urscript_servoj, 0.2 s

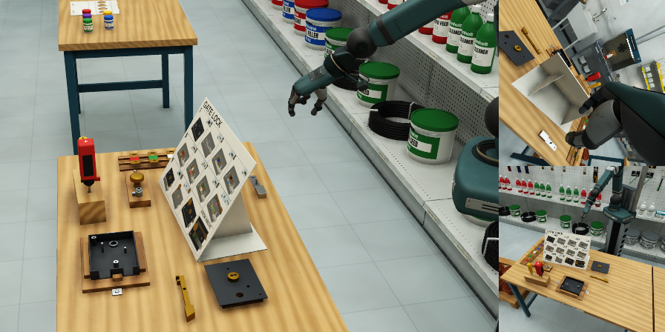R joints -11 5 121 11 -30, 554 96 332, 20 -26 -94, 82 57 2, 26, tips 15 18 124, 15 75 126, 6 44 74. Torso joints 695. Base. Camera 95 1688 1080, 31 -82 -48, -93 -37 3
servoj([-0.1982, 0.0910, 2.1186, 0.2006, -0.5180])
rq_move(186)
set_thumb([0.015, 0.018, 0.124])
set_index([0.015, 0.075, 0.126])
set_middle([0.006, 0.044, 0.074])
set_torso([0.695])
set_base([0.000, 0.000, 0.0000])

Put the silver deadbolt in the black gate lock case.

servoj([-0.1521, 0.2609, 2.0644, 0.0793, -0.5454])
rq_move(185)
set_thumb([0.015, 0.019, 0.125])
set_middle([0.006, 0.043, 0.074])
